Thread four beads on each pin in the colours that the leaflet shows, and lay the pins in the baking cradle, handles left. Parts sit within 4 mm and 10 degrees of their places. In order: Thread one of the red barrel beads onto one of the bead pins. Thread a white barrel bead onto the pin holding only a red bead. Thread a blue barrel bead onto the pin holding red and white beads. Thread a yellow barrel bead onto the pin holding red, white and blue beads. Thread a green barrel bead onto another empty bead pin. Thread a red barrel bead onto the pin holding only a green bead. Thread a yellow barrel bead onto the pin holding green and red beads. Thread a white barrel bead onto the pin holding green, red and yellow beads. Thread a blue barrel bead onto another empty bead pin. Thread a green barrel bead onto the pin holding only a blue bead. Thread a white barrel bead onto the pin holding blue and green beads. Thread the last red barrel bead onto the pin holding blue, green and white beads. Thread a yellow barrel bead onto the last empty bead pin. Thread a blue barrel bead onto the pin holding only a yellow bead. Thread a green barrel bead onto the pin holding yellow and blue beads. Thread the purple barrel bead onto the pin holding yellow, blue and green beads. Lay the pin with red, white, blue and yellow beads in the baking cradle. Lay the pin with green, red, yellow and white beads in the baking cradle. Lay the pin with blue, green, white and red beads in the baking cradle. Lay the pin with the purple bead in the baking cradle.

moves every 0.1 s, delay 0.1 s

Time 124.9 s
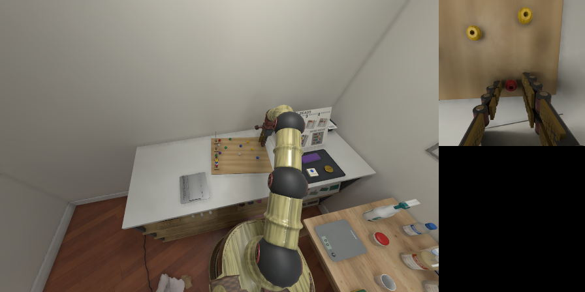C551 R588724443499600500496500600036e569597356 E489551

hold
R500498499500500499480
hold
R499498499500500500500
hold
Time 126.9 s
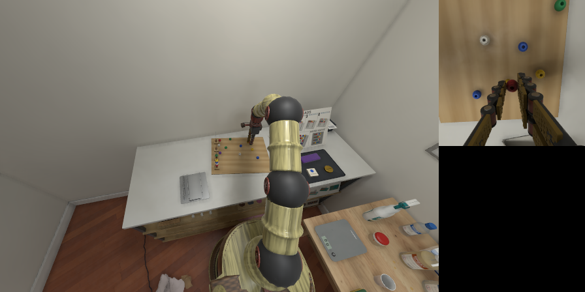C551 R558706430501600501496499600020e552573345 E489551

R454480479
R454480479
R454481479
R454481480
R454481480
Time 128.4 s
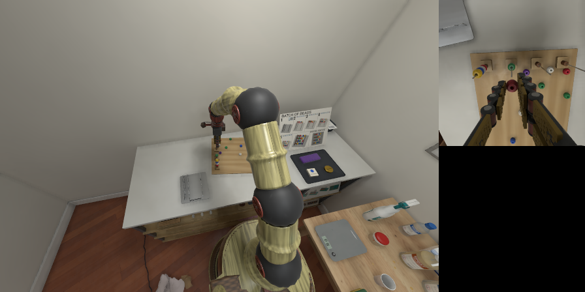C551 R499686409500600500496500600020e525555326 E489551

hold
hold
R502498499
hold
R502498499
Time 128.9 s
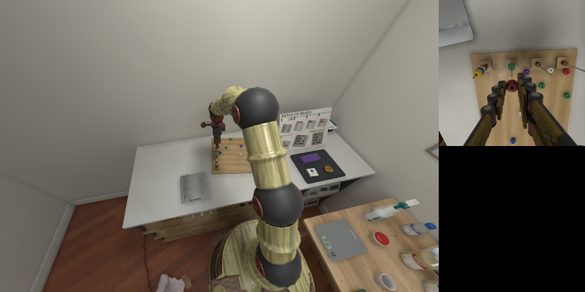C551 R499686409501600500496500600020e525555326 E489551

hold
hold
R498504499
R496510499
R497511499
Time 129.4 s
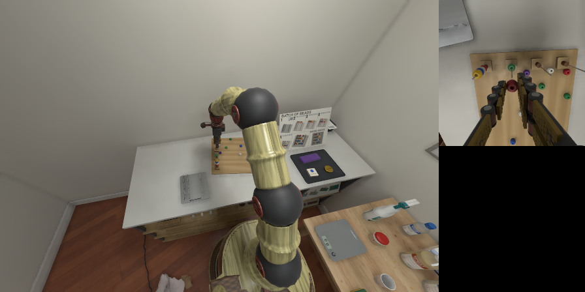C551 R499687409501600500496500600020e525556327 E489551

R499508500
R501503499
hold
hold
hold
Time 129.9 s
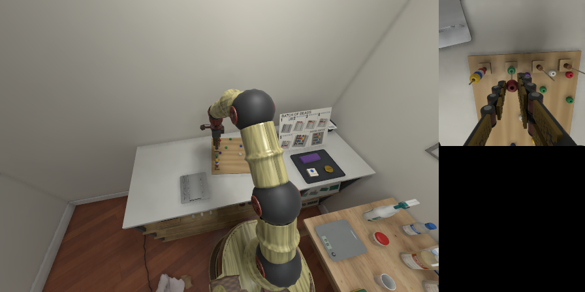C551 R498690409500600500496500600020e524558328 E489551

R501503500
R501509500
R501517499
R501523499
R501534499
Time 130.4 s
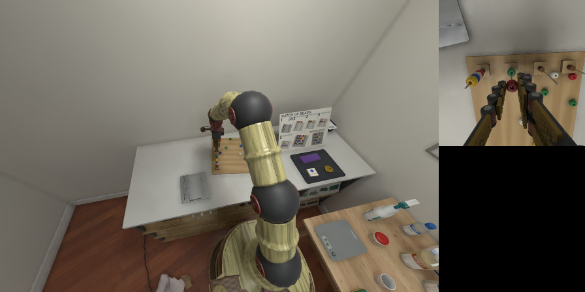C551 R498696409501600500496500600020e523560330 E489551

R501540499
R501530499
R501514499501500501516
hold
hold
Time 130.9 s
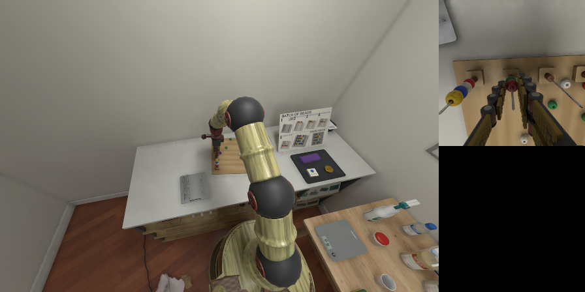C551 R498711409500600500496500600020e522568336 E489551

hold
hold
hold
hold
hold
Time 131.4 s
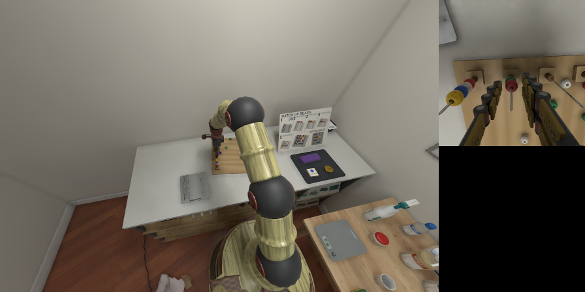C551 R498711409500600500496500600036e522568336 E489551

hold
hold
R516497500
R533495502
R546495506
R552496509
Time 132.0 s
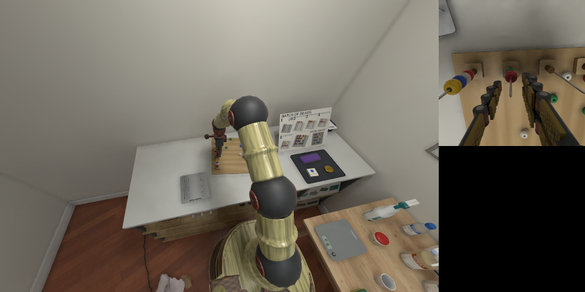C551 R505710410500600500496500600036e526567336 E489551

R554499513
R553502516
R553503517500500499500
R553503517
R553503517
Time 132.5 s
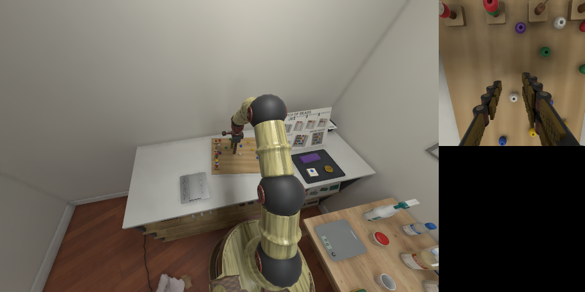C551 R532711417499600500496500600036e540569341 E489551

R552503517
R552504517
R550505516
R540509512
R527510509
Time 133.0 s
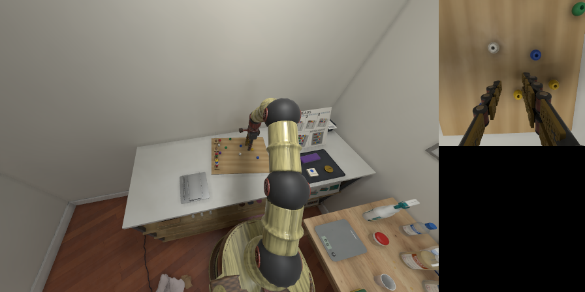C551 R560714427499600500496500600036e554576346 E489551

R512506504
hold
hold
R499498498
hold
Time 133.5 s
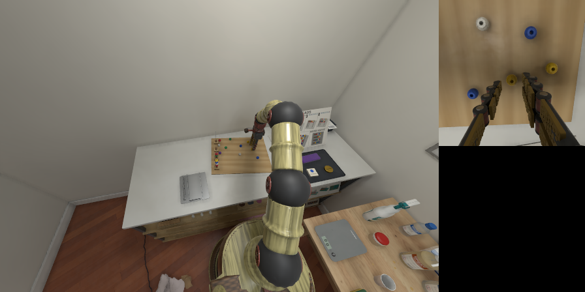C551 R567717429500600500496500600036e558580348 E489551

hold
hold
R498498499
R498498499
hold
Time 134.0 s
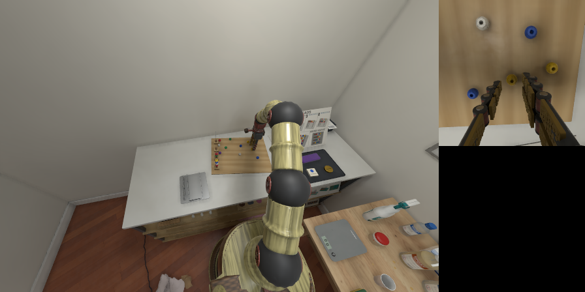C551 R567718429500600500496500600036e557580348 E489551

hold
R499508499
R499517499
R499517499
R500509500
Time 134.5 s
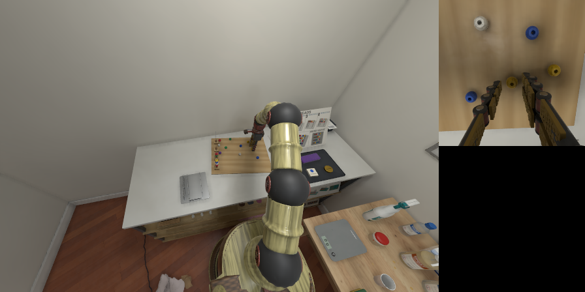C551 R567722430500600500496500600036e558583350 E489551

hold
hold
R499498498
R499499498500500500480
hold
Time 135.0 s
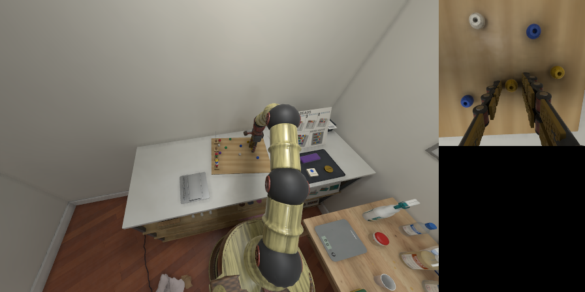C551 R567724430500600500496500600036e558584351 E489551

hold
hold
hold
hold
hold
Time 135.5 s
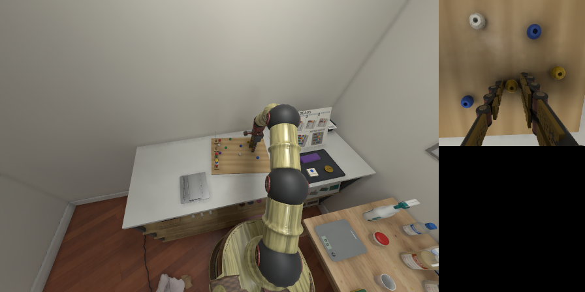C551 R567725429500600500496500600026e558585351 E489551

hold
R499496499
R494485497500500500495
R487472495
R475466490
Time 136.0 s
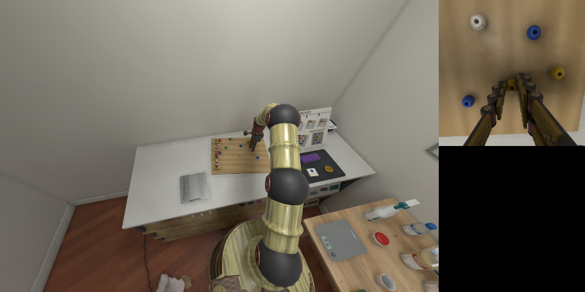C551 R566723429499600500496500600020e557583350 E489551

R464468485
R457472484
R455474484
R455475484
R455474484
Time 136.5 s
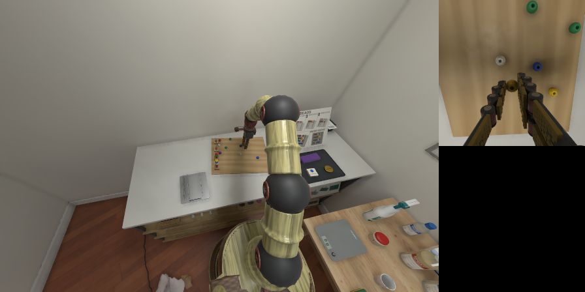C551 R547707423500600500496500600020e547569341 E489551

R455474484
R455474483
R455474483
R455475484
R454478486
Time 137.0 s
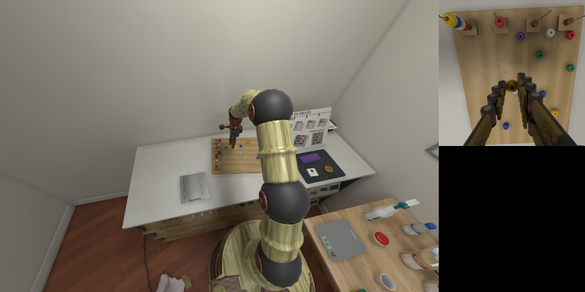C551 R523694414500600500496500600020e536559331 E489551

R454481489
R459486493
R468492496
R483497498
R496498499
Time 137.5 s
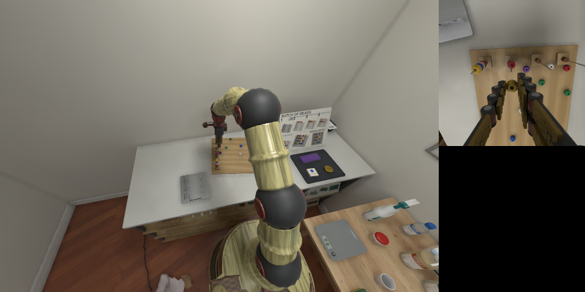C551 R501686409501600500496500600020e526556326 E489551

hold
hold
hold
hold
hold
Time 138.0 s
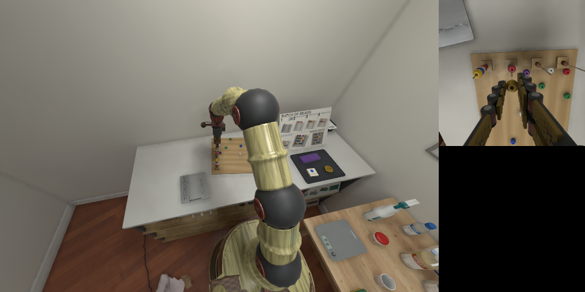C551 R499686409500600500496500600020e525556326 E489551

R502498499
hold
hold
hold
R498504499
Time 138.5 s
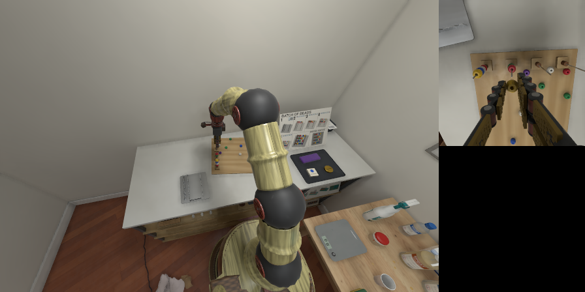C551 R499686409500600500496500600020e526556326 E489551

R496509499
R497511499
R500508500
R501503499
hold
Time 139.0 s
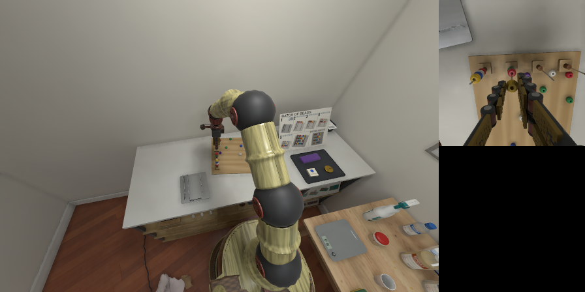C551 R498690409500600500496500600020e525558328 E489551

R501498499
hold
hold
R501502499
R501507499
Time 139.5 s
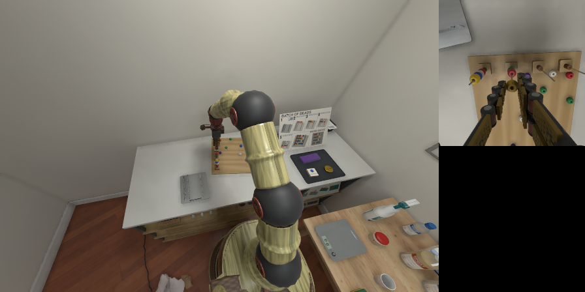C551 R498691409500600500496500600020e524559328 E489551

R501513499
R501517500
R501524499
R502529499
R502523499
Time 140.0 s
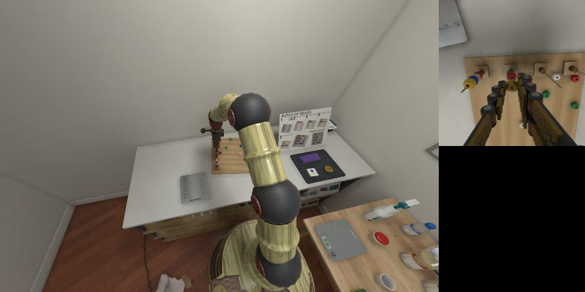C551 R498699409500600500496500600020e523563332 E489551

R501511499501500500516
R501502498
hold
hold
hold
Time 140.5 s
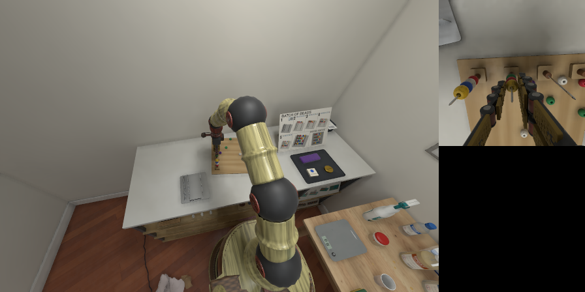C551 R498707409500600500496500600023e522566334 E489551

hold
hold
hold
hold
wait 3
R502490499500508501500
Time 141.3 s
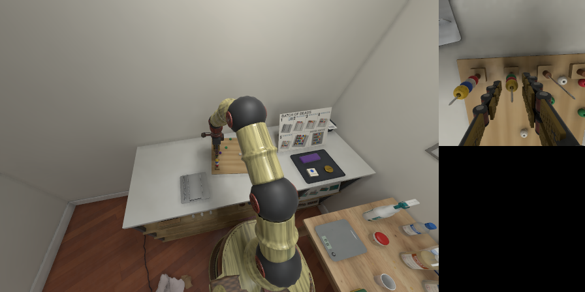C551 R498707409500600500496500600036e522566334 E489551

R502482499500516501500
R501475500500519500500
R501474500500519500500
R501472505500519500500
R503475509499519500500
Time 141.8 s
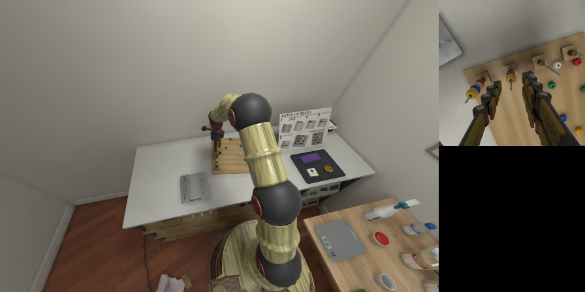C551 R498696410500600501526499597036e524562330 E489551

R504480515500519500500
R505486520500518500500
R505490524500518500500
R505494525500519500500
R505496525500519501500
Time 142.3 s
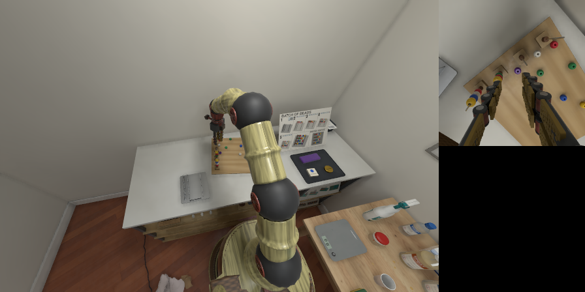C551 R500689420500600500558500581036e525563333 E489551

R506497525500518501500
R506497525501518500500
R505496525501519500500
R505496525501519500500
R505499524501517500500
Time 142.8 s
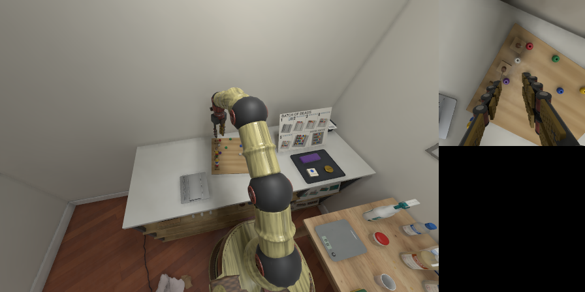C551 R502688434500600499583500556036e525571341 E489551

R504512514500511500500
R502526504
R501535499
R501537499
R501540498
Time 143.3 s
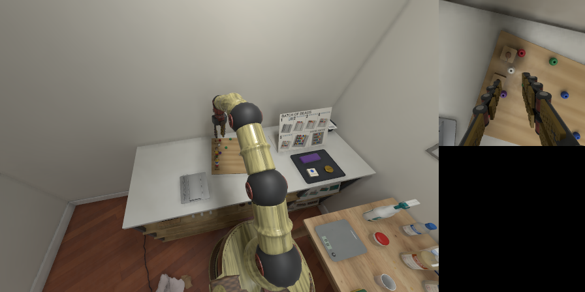C551 R503700440500600499590500544036e525580348 E489551

R501538499
R502532499
R502522499
R501510499
hold
